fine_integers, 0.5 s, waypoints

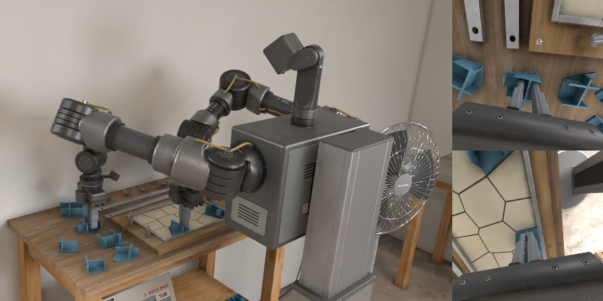R 370 100 41, 0 0 -100, -100 0 0, 3. L 558 308 23, 0 0 -100, -99 14 0, 17. Base. Camera -739 1078 808, 66 -67 -33, -69 -72 8
36993,10028,4076,-22168,22165,-3,274,55813,30752,2257,20621,-23648,21,1674,0,0,0

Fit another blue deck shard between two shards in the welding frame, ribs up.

36907,10023,4412,-22130,22306,-57,1674,55814,30800,2568,20622,-23617,54,0,55,1,-7
